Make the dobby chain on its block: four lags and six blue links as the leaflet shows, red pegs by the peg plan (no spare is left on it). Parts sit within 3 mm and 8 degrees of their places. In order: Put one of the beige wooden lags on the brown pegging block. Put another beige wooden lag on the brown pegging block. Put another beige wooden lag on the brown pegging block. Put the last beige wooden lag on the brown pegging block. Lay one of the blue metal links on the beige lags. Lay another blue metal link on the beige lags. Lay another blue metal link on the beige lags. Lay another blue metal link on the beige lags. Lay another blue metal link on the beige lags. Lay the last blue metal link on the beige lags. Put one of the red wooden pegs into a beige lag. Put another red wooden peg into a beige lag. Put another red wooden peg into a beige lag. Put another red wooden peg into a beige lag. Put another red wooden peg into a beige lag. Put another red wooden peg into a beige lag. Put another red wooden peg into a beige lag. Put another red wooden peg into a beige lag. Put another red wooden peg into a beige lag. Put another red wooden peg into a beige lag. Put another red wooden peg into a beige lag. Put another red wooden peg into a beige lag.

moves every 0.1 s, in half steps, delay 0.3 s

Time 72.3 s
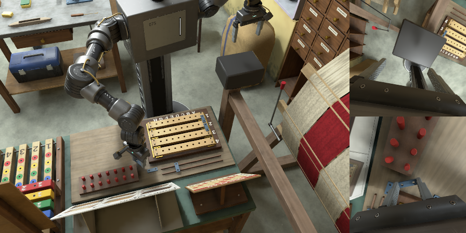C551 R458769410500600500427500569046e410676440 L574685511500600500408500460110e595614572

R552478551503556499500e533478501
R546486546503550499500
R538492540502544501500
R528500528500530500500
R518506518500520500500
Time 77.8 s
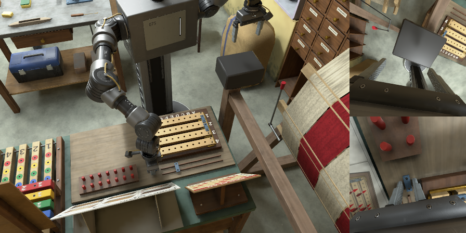C551 R470777401500600500473500596026e428683439 L574685511500600500408500460110e595614572

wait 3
R500492500
R502484501
R507470504500496500500
R517462511500490500500
R538456522500474500500
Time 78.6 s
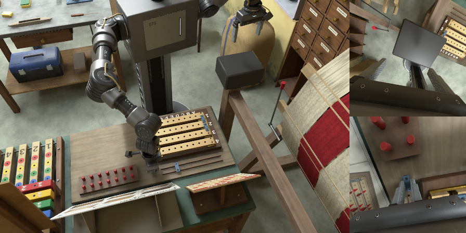C551 R470777401500600500473500596015e428682440 L574685511500600500408500460110e595614572

R559458535500462500500
R571468541500454500500
R576480545500450500500e553474511
R581490548500444500500e564476515
R590494553500440500500
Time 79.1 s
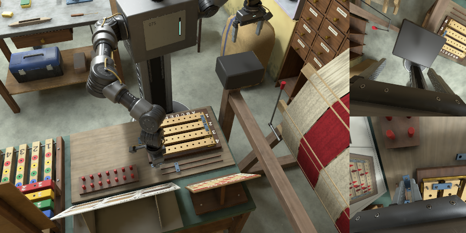C551 R478768406500600500456500590015e433676441 L574685511500600500408500460110e595614572

R595494555500436500500
R597492556500436500500
R599494557500434500500
R597494556500436500500
R593494555501438498500
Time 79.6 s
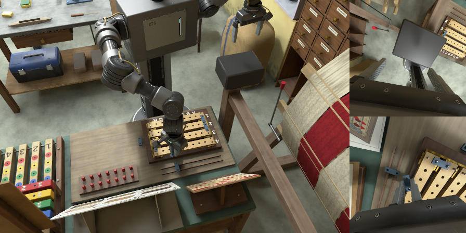C551 R499765419500600500419500558015e450671446 L574685511500600500408500460110e595614572

R590492553501440498500
R583494549500444500500
R573496542498452499500
R560496535498460499500
R548496529500466500500
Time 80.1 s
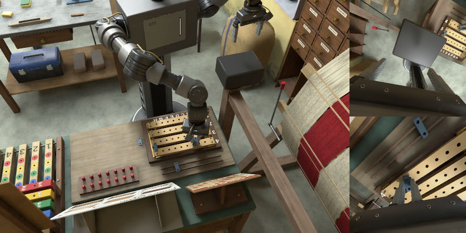C551 R524764433500600500400500504015e470670456 L574685511500600500408500460110e595614572

R535500520500476500500
R522506514501484498500
R512506506
hold
R500500500500500500500
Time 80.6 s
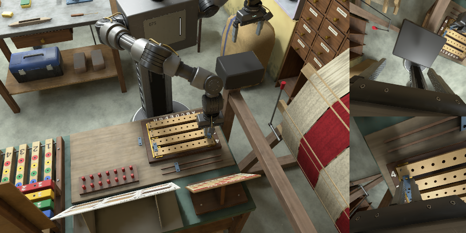C551 R535763440500600500402500479015e480671463 L574685511500600500408500460110e595614572

hold
hold
R500502500500498500500e501510498
R500508500e502520496
R498514499500498500500e504524497
R498518499
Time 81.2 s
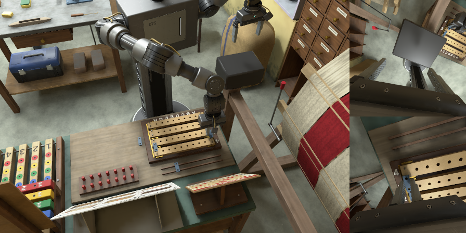C551 R536764440500600500403500477015e480672463 L574685511500600500408500460110e595614572

R500518500
R500514500
R500508500
hold
hold
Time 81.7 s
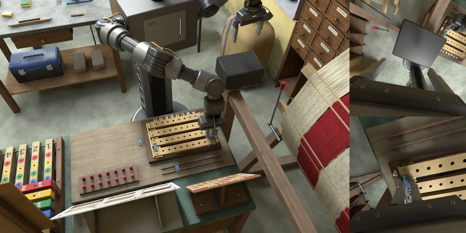C551 R535768440500600500403500476015e481676462 L574685511500600500408500460110e595614572

hold
R500500500500500500514
R500500500500500500507
hold
hold
R500492500
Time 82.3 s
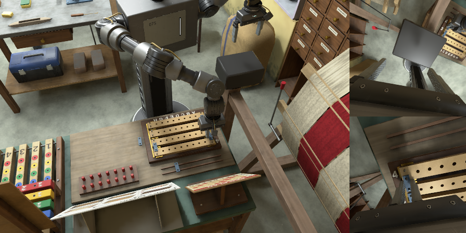C551 R535768440500600500403500476016e481676462 L574685511500600500408500460110e595614572

R500480500
R494470495
R484470487
R466478469
R445496449
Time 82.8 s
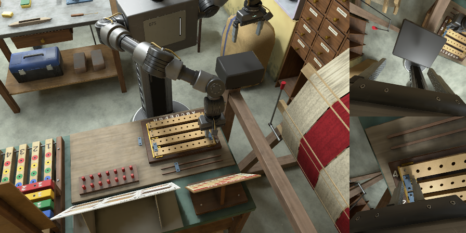C551 R535765440500600500403500476022e480674462 L574685511500600500408500460110e595614572

R427510431500500500504
R417518421
R413518420
R412518417e444520465
R418514422e452524471
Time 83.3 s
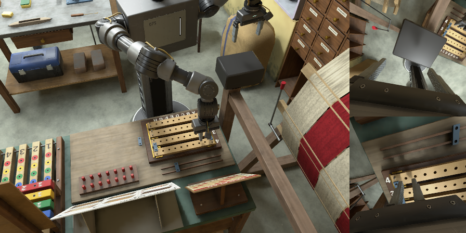C551 R522764427500600500403500476026e470673455 L574685511500600500408500460110e595614572

R427514431e460524477
R436512440e467526481
R447510450
R460510464
R473514477
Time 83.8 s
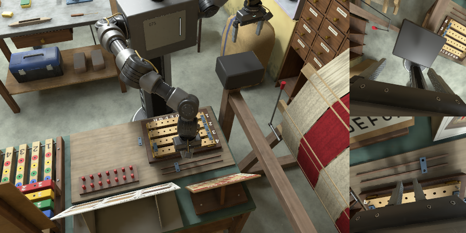C551 R505768411500600500403500476026e458678448 L574685511500600500408500460110e594615572

R487512486
hold
hold
hold
hold
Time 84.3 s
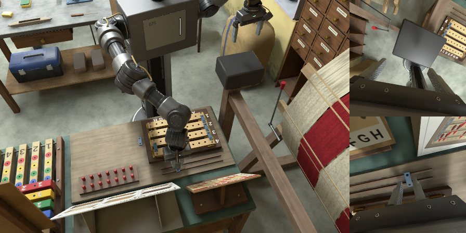C551 R497771403500600500403500476026e456681447 L574685511500600500408500460110e595614572

hold
R499510502
R499518502
R499520502
R500514500e502520501
R500512500500498500500
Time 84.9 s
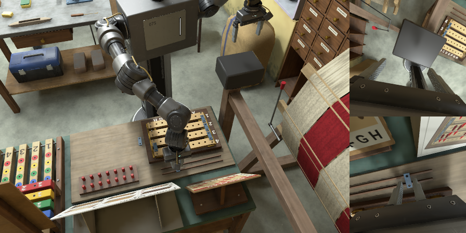C551 R497773404500600500403500476026e456682447 L574685511500600500408500460110e595614572

R497510501
R500508500
R500502500
hold
R500500500500500500482
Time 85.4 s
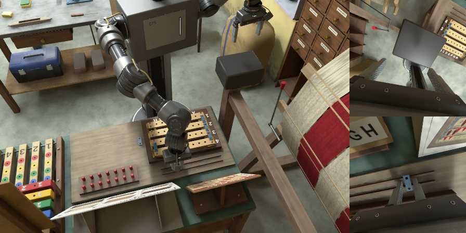C551 R497775404500600500403500475026e456685446 L574685511500600500408500460110e595614572

hold
hold
hold
hold
hold
hold
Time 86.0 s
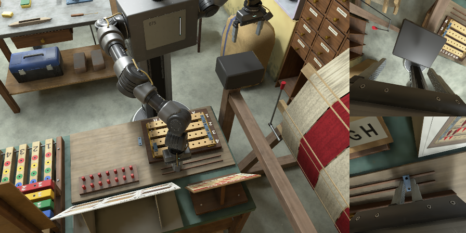C551 R497775404500600500403500475015e457685447 L574685511500600500408500460110e595614572

hold
R500492500
R499484502
R495472506
R488464514
R471462535500502500500
R455462558
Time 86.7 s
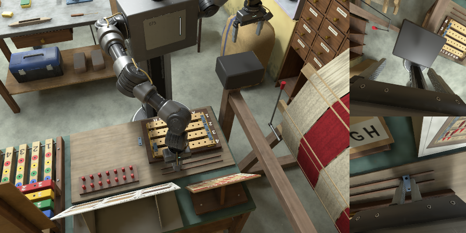C551 R497773404500600500403500475015e455683446 L574685511500600500408500460110e595614572

R441470575
R436476582
R435484583e403476491
R438490581502502501500e417484496
R447494574e433488499
